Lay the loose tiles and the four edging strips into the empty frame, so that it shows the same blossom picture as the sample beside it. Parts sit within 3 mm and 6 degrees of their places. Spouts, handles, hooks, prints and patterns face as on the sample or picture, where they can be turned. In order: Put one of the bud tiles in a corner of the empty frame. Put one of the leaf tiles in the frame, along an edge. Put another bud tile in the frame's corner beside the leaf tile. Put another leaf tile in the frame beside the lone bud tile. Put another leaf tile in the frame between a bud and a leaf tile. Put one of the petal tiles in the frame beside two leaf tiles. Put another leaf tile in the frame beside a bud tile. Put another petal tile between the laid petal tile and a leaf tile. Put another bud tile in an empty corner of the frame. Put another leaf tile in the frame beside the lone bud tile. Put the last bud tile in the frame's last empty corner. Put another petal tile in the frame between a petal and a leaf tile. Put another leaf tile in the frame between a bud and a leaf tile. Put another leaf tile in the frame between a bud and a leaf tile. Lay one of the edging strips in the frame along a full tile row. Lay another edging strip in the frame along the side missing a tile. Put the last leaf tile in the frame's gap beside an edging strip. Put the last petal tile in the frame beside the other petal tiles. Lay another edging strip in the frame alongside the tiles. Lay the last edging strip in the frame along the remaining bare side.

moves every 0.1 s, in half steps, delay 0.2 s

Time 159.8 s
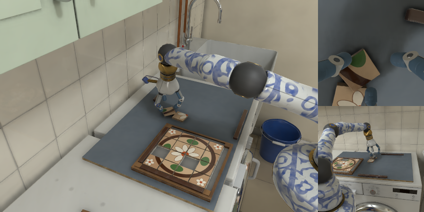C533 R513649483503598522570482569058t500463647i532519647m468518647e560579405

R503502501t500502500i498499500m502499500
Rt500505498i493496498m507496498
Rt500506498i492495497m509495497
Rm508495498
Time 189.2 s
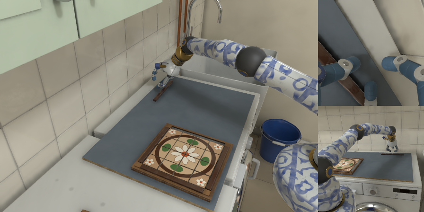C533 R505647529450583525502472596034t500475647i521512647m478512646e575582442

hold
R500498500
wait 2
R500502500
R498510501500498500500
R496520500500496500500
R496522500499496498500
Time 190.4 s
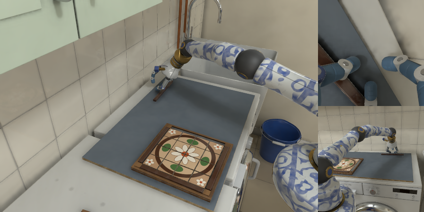C533 R504651529450583524500472596034t500475647i521512647m478512646e575585444

R521500492
R537500484e492460472
R548500478
R557500475500500500500
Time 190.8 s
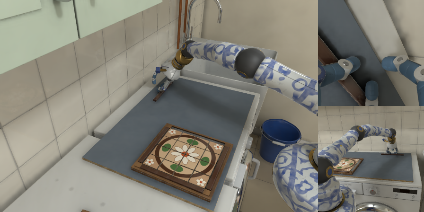C533 R506652528450583524500472596033t500475647i521512647m480513646e575583442

R559500474m498499501
R561500473t500499500
R559500474m497498501
R555500476e512462481
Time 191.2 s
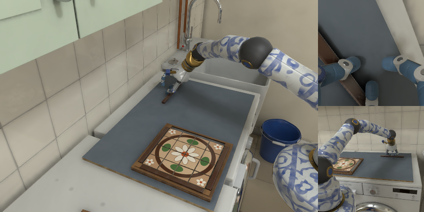C533 R517652523449583524500472596033t500476647i521512647m480513646e575571436

R550500479e508470483
R536500485e508480490
R523502491m497499501
R511502495
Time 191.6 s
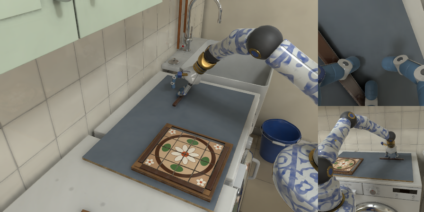C533 R529651517449583524500472596033t500475647i521512647m479512647e578562432

hold
hold
Rm496499500
R500500500
R500496500
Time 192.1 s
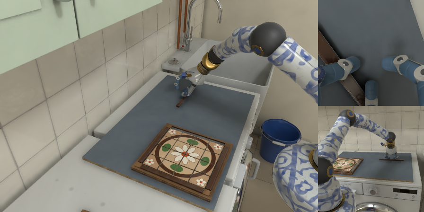C533 R532652515449583524499472596033t500475646i521512647m479513647e579560431

R500488500
R500482500m497499500
R500476500500498500500t500499500i502501500m499501500
R499466503499490498500m501502500
R499458503499478494500
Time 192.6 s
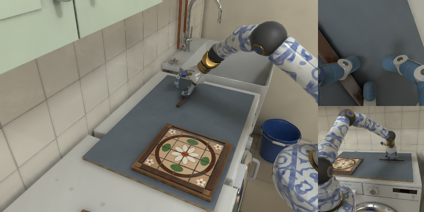C533 R532650515449583524499472596035t500475647i521512647m476512647e579559430

R501462502497460488500
R503472501498446485500
R505484501497440483500
R504494500499436482500
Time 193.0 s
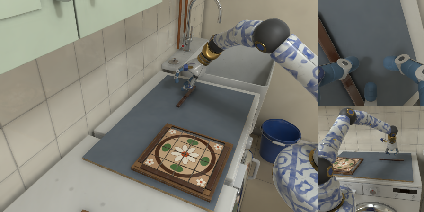C533 R532642515450586514482474595037t500474647i523513647m476513647e581558433

R502500499502434480500
R502500499503434482500
R502500499506434482500
R503500498508434483500
